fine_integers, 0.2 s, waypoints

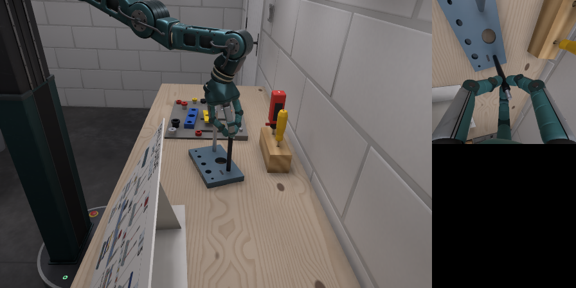R 587 -276 160, 26 -12 -96, 88 -38 28, 8, tips 0 -12 152, 11 6 152, -10 6 152. Base. Camera 499 -1008 547, 6 86 -51, 100 -4 4
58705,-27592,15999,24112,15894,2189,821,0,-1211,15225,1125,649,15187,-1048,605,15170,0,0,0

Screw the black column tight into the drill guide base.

58882,-27515,15990,27122,9124,1371,0,0,366,14422,-734,-527,13989,753,-496,13972,20,0,2
